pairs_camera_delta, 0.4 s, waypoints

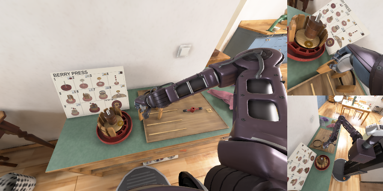R -17 77 520, -3 65 76, -72 -54 44, 5, tips 13 30 104, 20 48 105, 5 48 105, -8 34 48, -18 34 44. Base. Camera 1383, 0 -68 -74

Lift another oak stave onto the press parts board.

position x=+54 y=+5 z=+29 rotation rx=+0.9 ry=-1.6 rz=-1.2 grip=-5 thumb thumb_x=+2 thumb_y=+14 thumb_z=-5 index index_x=-1 index_y=-7 index_z=-2 middle middle_x=-1 middle_y=-6 middle_z=-3 ring ring_x=+0 ring_y=+0 ring_z=+0 little little_x=+0 little_y=+0 little_z=+0 | base forward=+0 left=-1 turn_left=+0.0
